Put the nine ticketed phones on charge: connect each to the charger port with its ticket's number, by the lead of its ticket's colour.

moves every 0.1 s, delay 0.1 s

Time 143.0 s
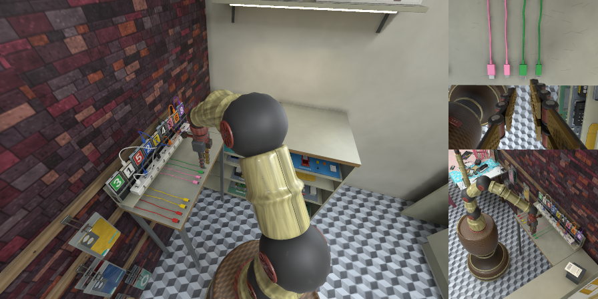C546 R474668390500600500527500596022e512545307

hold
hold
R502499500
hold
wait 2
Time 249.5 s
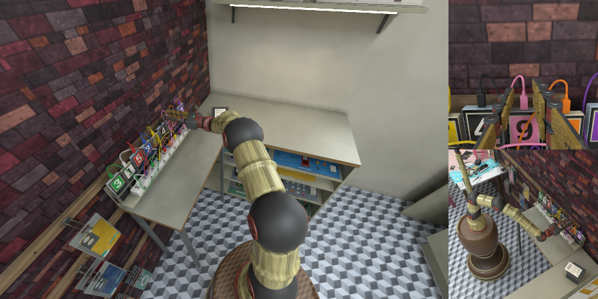C546 R425637447405500532532498595030e512580338

R522494492
R527492490
R532492489
R536492487
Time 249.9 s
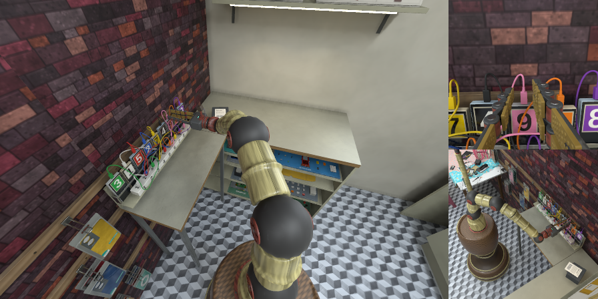C546 R433635444406500533533498594030e516577336

R540491486
R541491485
R536491487
R527494490
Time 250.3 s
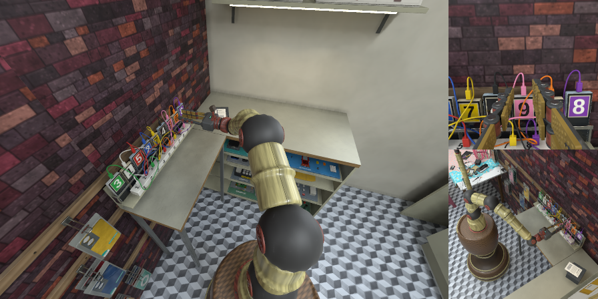C546 R449632439406500533533498594030e523572330

R516496493
R507498496
hold
hold
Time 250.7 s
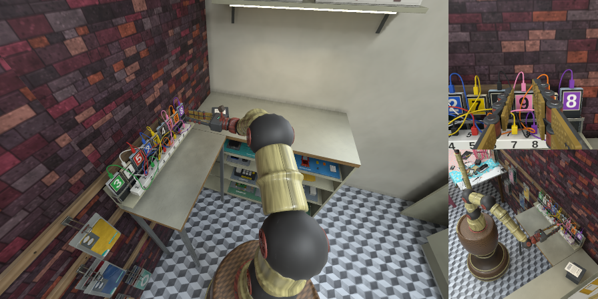C546 R457631436405500533533499595030e526570328

hold
hold
hold
hold
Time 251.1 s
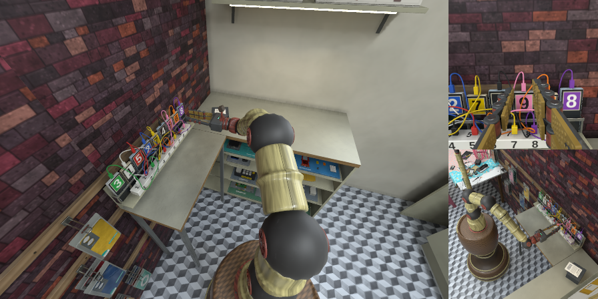C546 R457631436405500532532498595030e527570328

hold
hold
hold
hold
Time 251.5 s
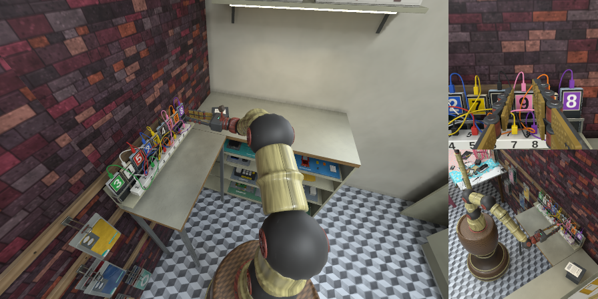C546 R457631436405500532532498595030e527570328

done
